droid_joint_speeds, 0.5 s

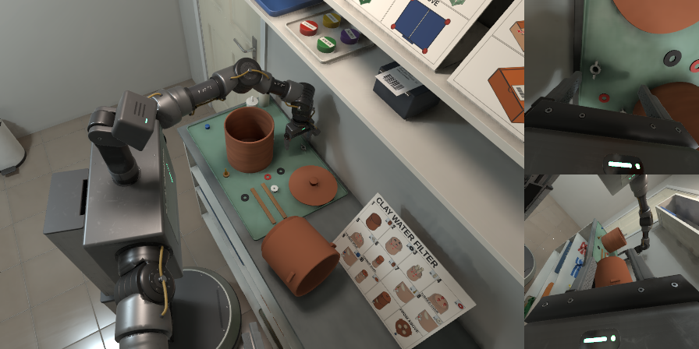R joints 41 93 -77 115 -16 68 147, 287 -344 263, -9 99 -8, 32 10 94, 58. L joints 89 31 -125 54 -59 20 -133, 626 426 72, 0 0 -100, -95 -33 0, 101. Torso joints 852. Base. Camera 262 -590 1317, 12 57 -81, 98 -19 1

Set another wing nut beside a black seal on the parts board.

[0.00, 0.00, 0.00, 0.00, 0.00, 0.00, 0.00, 0.48, -0.18, -0.08, -0.04, -0.19, 0.15, 0.03, -0.06, 0.09, 0.000, 0.000, 0.000, 0.000]
